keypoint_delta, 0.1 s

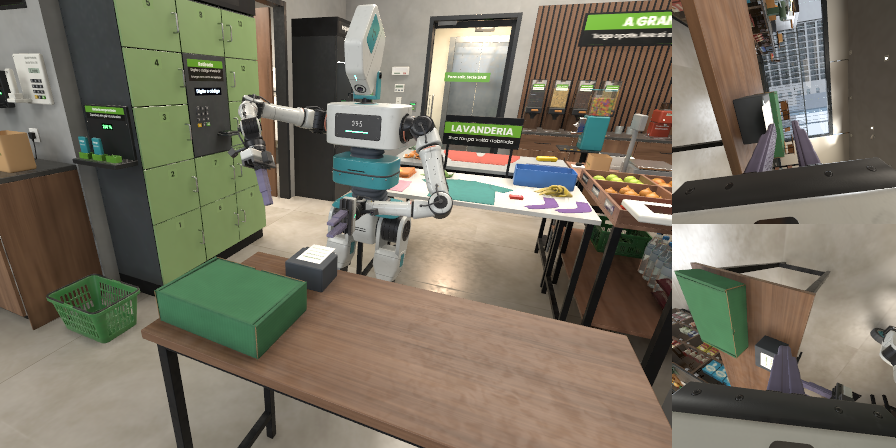R -213 366 1126, 26 85 -45, 38 34 86, 0. L -5 442 1084, -40 -1 -92, 1 -100 1, 30. Base. Camera 558, 1 36 93, 100 -2 0

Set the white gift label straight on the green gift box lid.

R500500500 L499528493499507501500497501
